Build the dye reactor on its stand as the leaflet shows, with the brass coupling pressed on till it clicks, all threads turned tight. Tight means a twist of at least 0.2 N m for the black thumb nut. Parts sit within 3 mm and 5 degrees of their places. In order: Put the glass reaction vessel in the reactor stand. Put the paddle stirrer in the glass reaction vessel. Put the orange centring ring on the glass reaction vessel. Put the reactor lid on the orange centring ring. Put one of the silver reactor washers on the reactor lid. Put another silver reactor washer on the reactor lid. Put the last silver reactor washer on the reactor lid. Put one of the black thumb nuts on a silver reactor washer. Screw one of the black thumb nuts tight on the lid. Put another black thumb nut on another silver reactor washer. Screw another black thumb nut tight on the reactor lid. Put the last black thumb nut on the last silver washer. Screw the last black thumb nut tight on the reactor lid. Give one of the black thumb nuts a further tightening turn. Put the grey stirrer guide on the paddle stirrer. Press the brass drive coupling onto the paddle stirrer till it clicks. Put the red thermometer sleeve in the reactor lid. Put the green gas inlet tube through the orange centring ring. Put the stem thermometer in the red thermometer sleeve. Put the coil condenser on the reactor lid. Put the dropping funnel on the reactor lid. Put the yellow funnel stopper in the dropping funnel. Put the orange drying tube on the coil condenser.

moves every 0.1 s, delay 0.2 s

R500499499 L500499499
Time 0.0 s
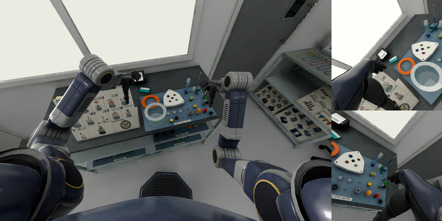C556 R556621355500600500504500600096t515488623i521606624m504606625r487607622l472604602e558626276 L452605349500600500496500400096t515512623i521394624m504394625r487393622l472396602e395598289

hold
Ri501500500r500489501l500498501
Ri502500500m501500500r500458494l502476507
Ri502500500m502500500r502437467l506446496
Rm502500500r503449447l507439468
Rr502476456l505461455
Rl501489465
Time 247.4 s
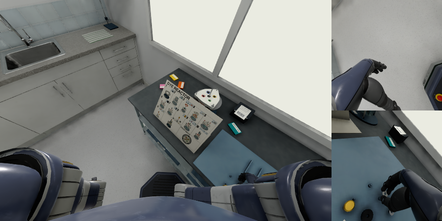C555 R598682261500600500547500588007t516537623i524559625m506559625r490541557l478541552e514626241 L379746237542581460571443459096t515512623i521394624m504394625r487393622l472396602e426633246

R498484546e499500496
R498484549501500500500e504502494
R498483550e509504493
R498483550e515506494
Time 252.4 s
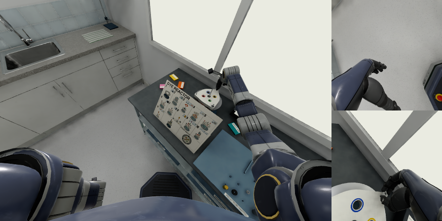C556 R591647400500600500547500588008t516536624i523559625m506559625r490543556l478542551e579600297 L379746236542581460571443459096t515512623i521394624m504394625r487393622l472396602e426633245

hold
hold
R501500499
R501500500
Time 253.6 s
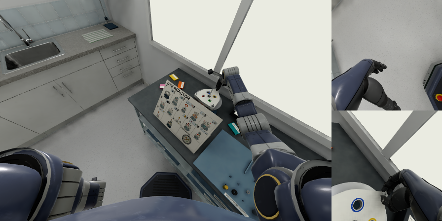C556 R591649400500600500547500588008t515536623i523559625m506559625r490543556l478542551e579600297 L379746236542581460571443459096t515512623i521394624m504394625r487393622l472396602e426633245

R501504499
R501508498
R501507498
hold
hold
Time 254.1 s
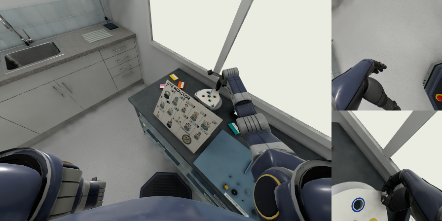C556 R591651400500600500547500588008t515536623i523559625m506559625r490543556l478542551e579601297 L379746236542581460571443459096t515512623i521394624m504394625r487393622l472396602e426633245

Rt501512496i499492497m500494497
Rt500504499i500497499m500498499
Rt500499500i500501500m500501500
Rt500498500i499502500m500502500
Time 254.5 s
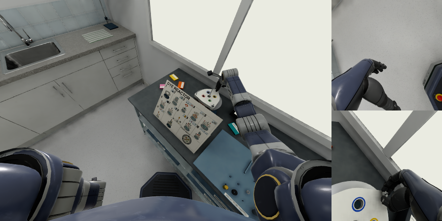C556 R591651400500600500547500588008t515536624i523559625m506559625r490543556l478542551e579601297 L379746236542581460571443459096t515512623i521394624m504394625r487393622l472396602e426633245

R500500499t500497500i499503500m500503500
Rt500496500i500504500m500504500
Rt500489500i500509500m500509500r500498504l500498503
Rt500487500m500507500r500499503l500499503
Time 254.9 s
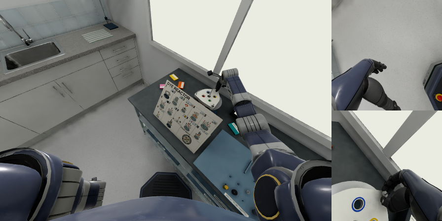C556 R591651400500600500547500588013t515534624i523562625m506562625r490543556l478542551e579601297 L379746236542581460571443459096t515512623i521394624m504394625r487393622l472396602e426633245

Rt500487501i500505500r500498507l501498506
Rt500491501m501501500r500499504l501499502
Ri501500500l501498504
Rr500500502
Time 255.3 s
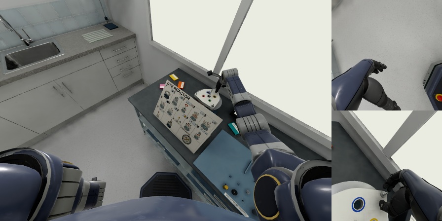C556 R591651400500600500547500588033t515522624i523570625m506570625r490541561l478540555e578601297 L379746236542581460571443459096t515512623i521394624m504394625r487393622l472396602e426633245

R500498498t500498500r500500502
R500490498t501500500r500500502l500500502
R501479496t500503500r500500502
R502471486t500505500r500500502
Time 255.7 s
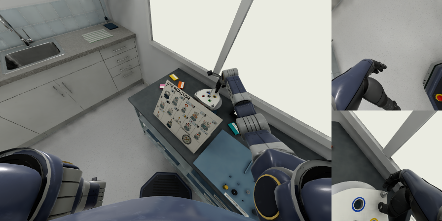C556 R591650400500600500547500588036t515518624i524570625m507570625r490540564l479539558e579601297 L379746236542581460571443459096t515512623i521394624m504394625r487393622l472396602e426633245

R503471473
R505485459e516522470
R506501450e513529461
R506512447e506532457
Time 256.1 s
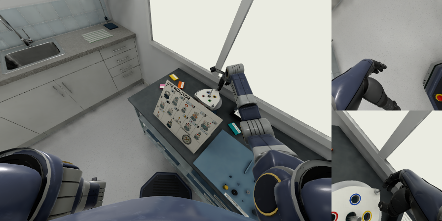C556 R592639392500600501547499588032t515523624i524570625m507570625r490540566l478539559e584606288 L379746236542581460571443459096t515512623i521394624m504394625r487393622l472396602e426633245

R506516448
R505518448
R505517448
R506517448
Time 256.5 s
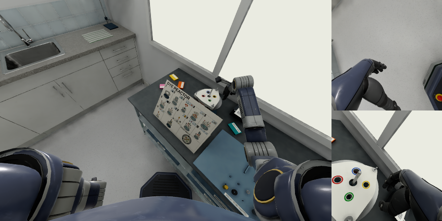C555 R594644370500600501547499588031t515523624i524570625m507570625r490540566l478539559e584620269 L379746236542581460571443459096t515512623i521394624m504394625r487393622l472396602e426633245

R506517447
R505517447
R505517448
R505518448
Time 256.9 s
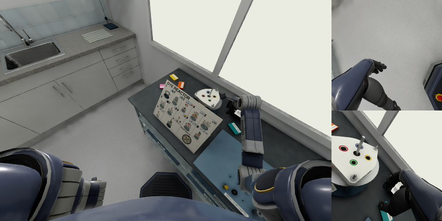C555 R596651347500600501547499588031t515523624i524570625m507570625r490540566l478539559e571631250 L379746237542581460571443459096t515512623i521394624m504394625r487393622l472396602e426633245

R506518448
R506517449
R505516449
R505516448
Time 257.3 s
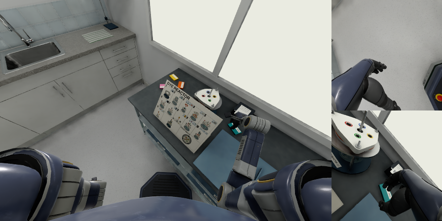C555 R599659325500600501547499588031t515523624i524570625m507570625r490540566l478539559e547635238 L379746237542581460571443459096t515512623i521394624m504394625r487393622l472396602e427633246

R506517448e452491505
R506517448e461490509
R506517449e471491509
R506517449e481493505
